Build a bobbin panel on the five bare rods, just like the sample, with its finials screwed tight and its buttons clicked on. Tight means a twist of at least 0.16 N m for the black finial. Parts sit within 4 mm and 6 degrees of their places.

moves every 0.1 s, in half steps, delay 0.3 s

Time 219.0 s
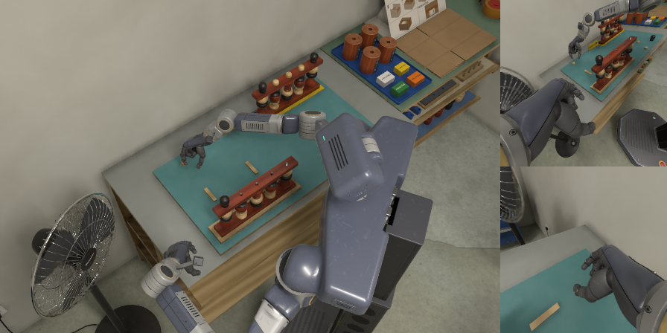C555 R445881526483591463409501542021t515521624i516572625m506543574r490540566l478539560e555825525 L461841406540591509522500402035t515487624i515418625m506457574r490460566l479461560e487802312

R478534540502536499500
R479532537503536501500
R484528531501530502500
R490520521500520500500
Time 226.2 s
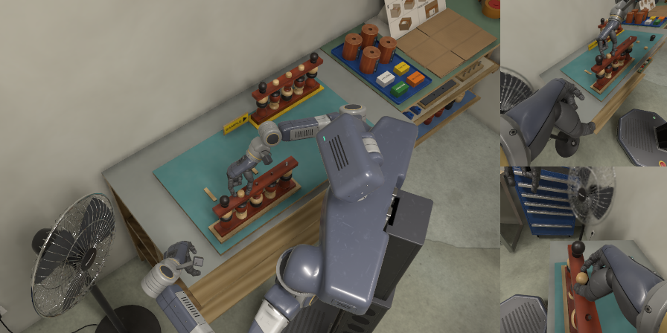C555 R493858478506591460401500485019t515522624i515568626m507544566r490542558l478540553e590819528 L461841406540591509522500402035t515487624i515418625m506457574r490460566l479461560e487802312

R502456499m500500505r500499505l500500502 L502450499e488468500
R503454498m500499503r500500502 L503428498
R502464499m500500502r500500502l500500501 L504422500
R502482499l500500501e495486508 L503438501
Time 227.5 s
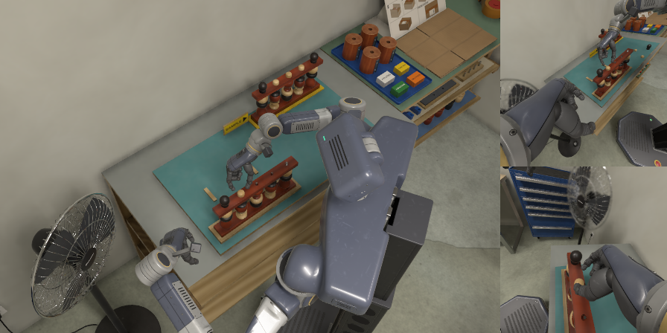C555 R493848478506591460401500485019t515523624i515571626m507543574r490541566l478539559e589814531 L461821406540591509522500402035t515487624i515418625m506457574r490460566l479461560e484792312

B499500443
R504498500 B499500435
B500500431
B500500430
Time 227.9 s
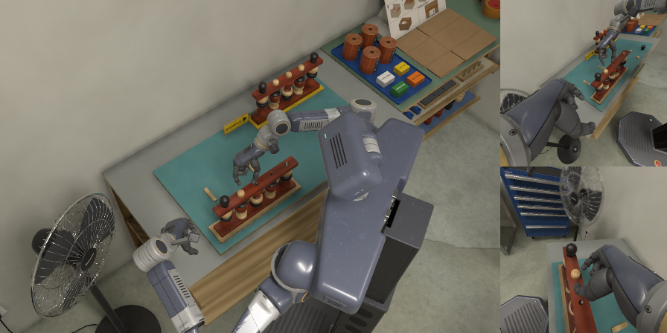C555 R504848488500591459400500499019t515523624i515571626m507543574r490541566l478539559e605814528 L462821421541591504508500400035t515487624i515418625m506457574r490460566l479461560e472792324

B499500432
B499500437
B499500445
B500500456
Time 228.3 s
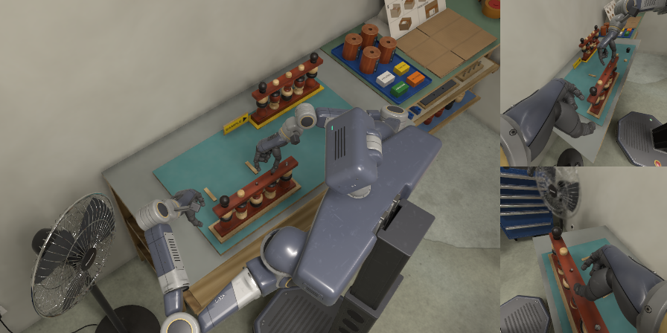C555 R520848500493591460402500518019t515523624i515571626m507543574r490541566l478539559e630814518 L466821442541591496489500401035t515487624i515418625m506457574r490460566l479461560e456792348

B500500469
L501500497 B500500483
hold
hold
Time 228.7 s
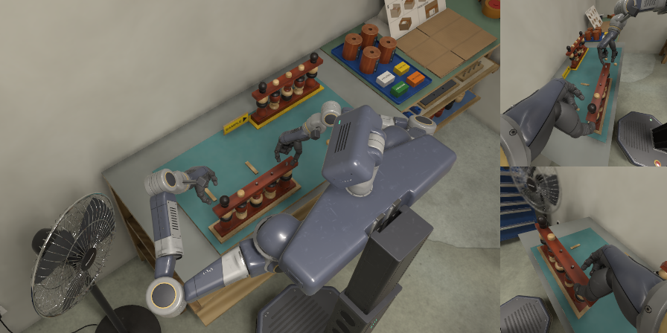C555 R537848507486591462406499534019t515523624i515571626m507543574r490541566l478539559e645814508 L474821459539591489473500404035t515487624i515418625m506457574r490460566l479461560e449792364

hold
hold
hold
R516510518t500498500i500501499
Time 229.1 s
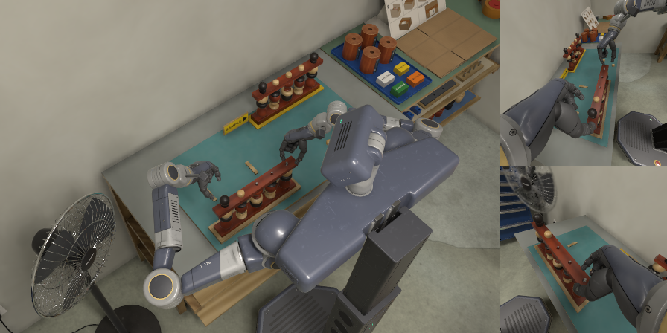C555 R537848507486591462406500534019t515523624i515571626m507543574r490541566l478539559e646814507 L474821459539591489472500404035t515487624i515418625m506457574r490460566l479461560e449792365

R532522539500502500500
R547532555500504500500
R556538569500504500500
R560540575500504500500e517508475
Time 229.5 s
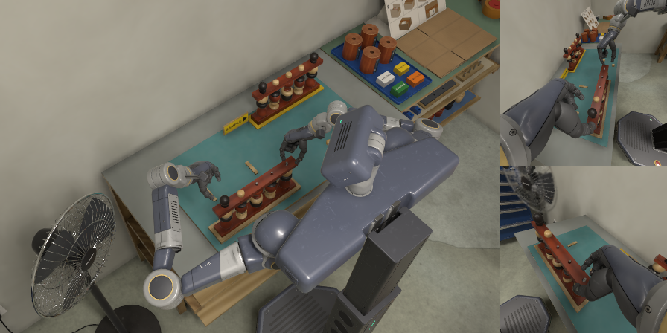C555 R540851511486591462406500535020t515522624i516571625m507543574r490541566l478539559e648815505 L474821459539591489472500404035t515487624i515418625m506457574r490460566l479461560e449792365

R560542575500504500500e511506481
R560542575e504508488
R560542575500504500500e498510494
R559542574e494510499
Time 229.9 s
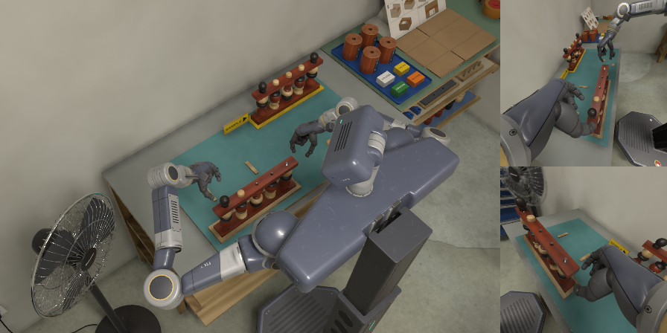C555 R551858526484591462407500538021t515521624i515572625m507543574r490541566l478539559e652818498 L474821459539591489472500404035t515487624i515418625m506457574r490460566l479461560e449792365

R559542574502504499500e490506506
R560542575502504499500e485504514
R559544574502504499500e480506520
R558548572502504499500e473506524
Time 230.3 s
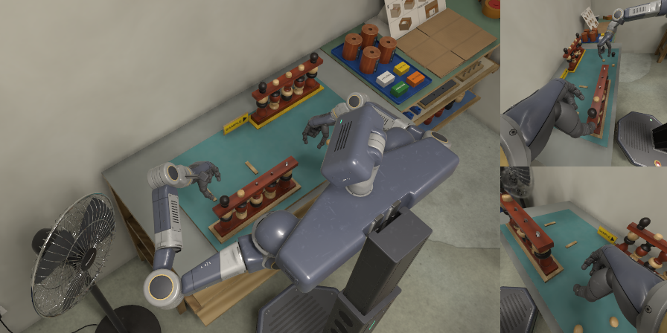C555 R564868543483591462408500540021t515521624i515572625m507543574r490541566l478539559e651820498 L474821460539591489472500404035t515487624i515418625m506457574r490460566l479461560e449792365

R556554569500504500500e467504530
R548562560500504500500
R541566550
R526556529
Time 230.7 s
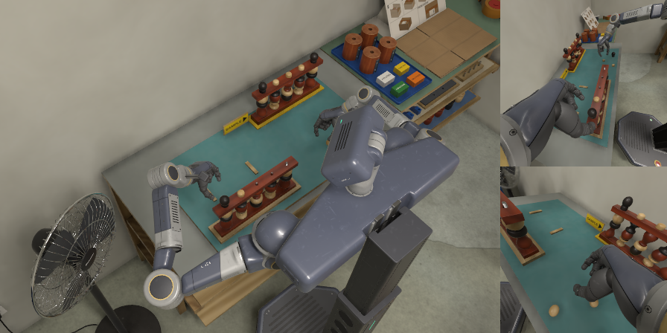C555 R577879560482591463410500543021t515521624i515572625m507543574r490541566l478539559e645821503 L474821460539591489472500404035t515487624i515418625m506457574r490460566l479461560e449792365

R512542511
R506528501
R502516499
hold
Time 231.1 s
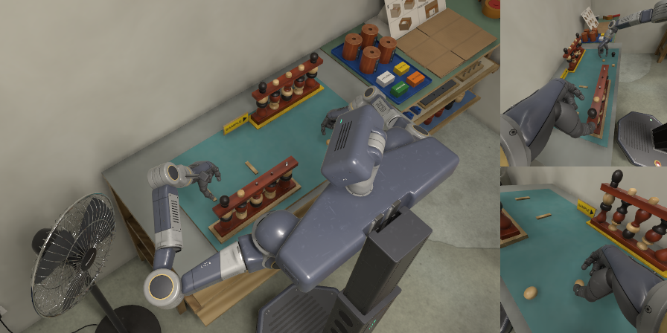C555 R584892569481591463410500544021t515521624i515572625m507543574r490541566l478539559e637823508 L474821460539591489472500404035t515487624i515418625m506457574r490460566l479461560e449792365

hold
hold
R501510497
R501522497502502499500t500504500i500498500
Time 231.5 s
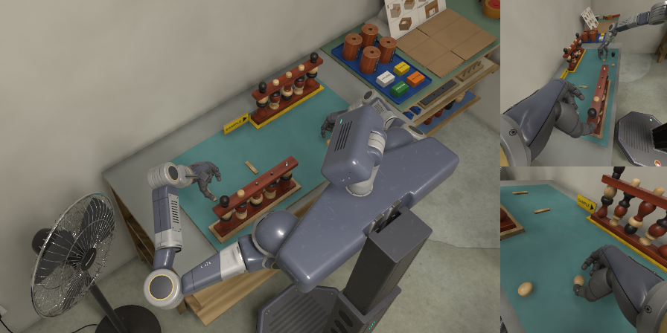C555 R585895569482591463410500544021t515521624i515572625m507543574r490541566l478539559e635824509 L474821460539591489472500404035t515487624i515418625m506457574r490460566l479461560e449792365

R501524497t500505500i500497500
R501520497t500505500
R501514497t500504500i500497500
R501506497t500504500
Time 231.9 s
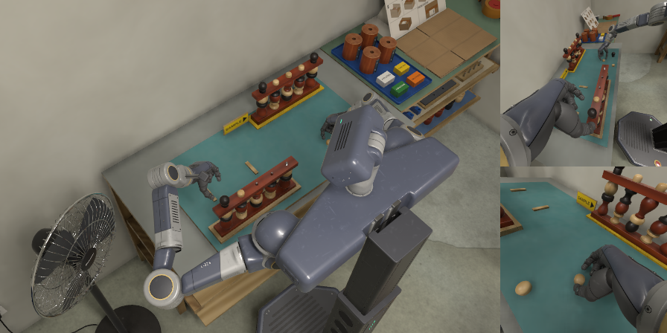C555 R585899569482591464411500545018t515524624i516570625m507543574r490541566l478539559e634825509 L474821460539591489472500404035t515487624i515418625m506457574r490460566l479461560e449792365

R501502497i499497500
Rt499504500i499497501
Rt499505500
Ri501500500
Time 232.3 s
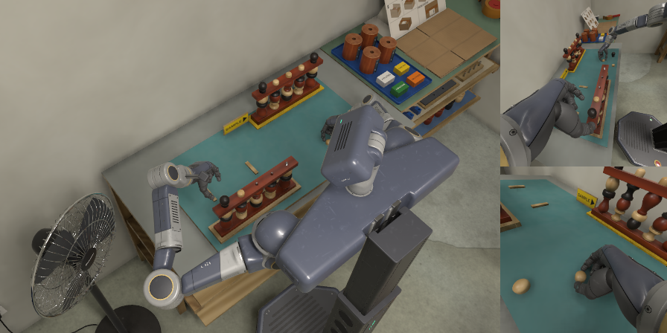C555 R585901569482591464411500545013t516527625i515567625m507543574r490541566l478539559e633826509 L474821459539591489472500404035t515487624i515418625m506457574r490460566l479461560e449792365

Rt500505499i501496499m500500499r500500499
R501504497t500510497i501490497m500500497r500500497l501500498
Rt500514496i501486496
R499498498m500500497r500500497l501500497
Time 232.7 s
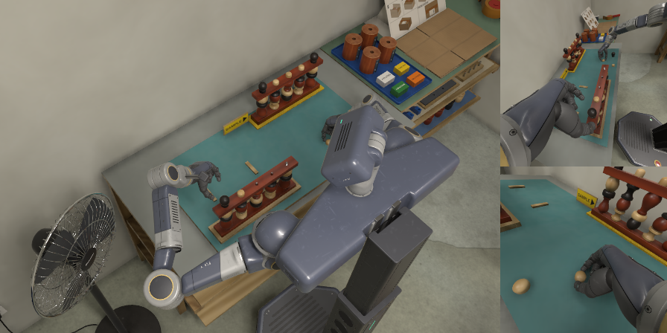C555 R585901569482592464411500545012t516528625i515567626m507543574r490541566l478539559e633826509 L474821459539591489472500404035t515487624i515418625m506457574r490460566l479461560e449792366

R498476497i502488497m500500497r500500497e516490499
R500448496t500512497i502490498m500500497l501500498e533480496
R495420489t501508498i501494499m500500497r500500497l500500498
R485402481t501506499i501494499m500500497l500500498
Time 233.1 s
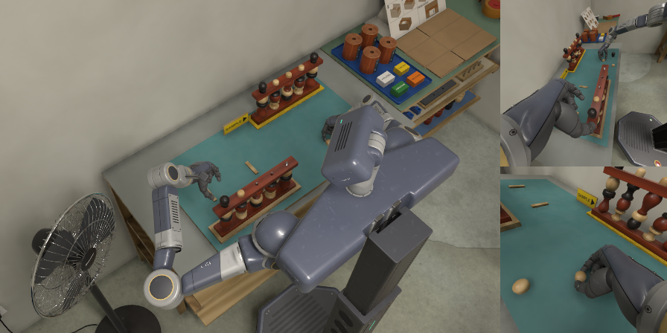C555 R584899569482591464411500545010t515529625i515565625m507544570r490541562l479539556e634825509 L474821460539591489472500404035t515487624i515418625m506457574r490460566l479461560e449792365

R474404467500498500500t501506498m500500497r500501497l500501498
R459412455t501508498i501492498e538476485
R447426444498498501500t501509497i501490497m500501498l500501499e531480485
R439440434498496501500t501511498i501489497m500501498r499501498l500501498e522488486
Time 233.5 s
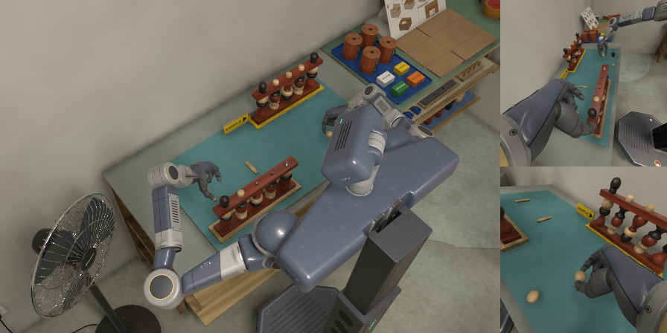C555 R581880565482592464410500544010t515529625i515566626m507544567r491541559l479540554e644820505 L474821459539591489472500404035t515487624i515418625m506457574r490460566l479461560e449792365

R435452428t502512497i502488497e515492490
R433462424500498500500t502514496i502487496m500501498e510494494
R430466424500496500500r500501499l500501499e503496501
R430468424t502513496e497496507
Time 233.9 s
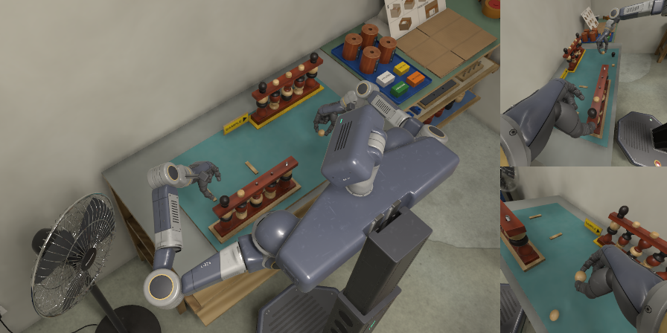C555 R566865549483592464410500543010t515530625i516565626m507545564r490542557l479541551e650817501 L474821460539591489472500404035t515487624i515418625m506457574r490460566l479461560e449792365

R430470424498498501500t501511497i501489497e491494513
R430470424498498501500t501509497i501490497e487492520
R429470422500496500500t501508498i501492498e482490528
R430468424t501506499i501495499m500499501l500499501e474490533
